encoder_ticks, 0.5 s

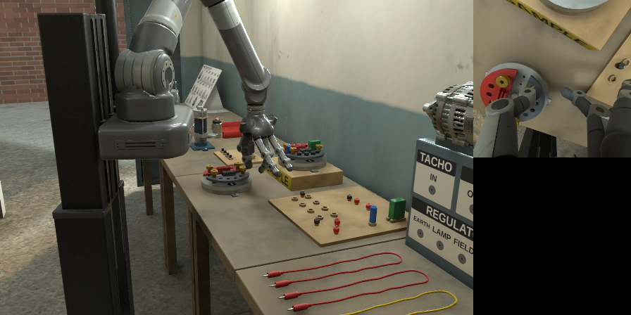R joints -71 39 -26 123 30 30 56, 351 325 891, 0 0 -100, 66 -75 0, 35, tips 0 -30 176, 30 124 157, 0 28 178, -30 122 160. Torso joints 844. Base. Camera 256 -1108 1353, 2 96 -29, 100 -3 -1
1241,2489,1756,3450,2394,2391,2684,35,0,-30,176,30,124,157,0,28,178,-30,122,160,844,0,0,2048

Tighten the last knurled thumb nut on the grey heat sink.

1229,2473,1807,3458,2339,2365,2587,34,0,-29,176,30,124,157,0,27,177,-30,125,156,844,0,0,2048
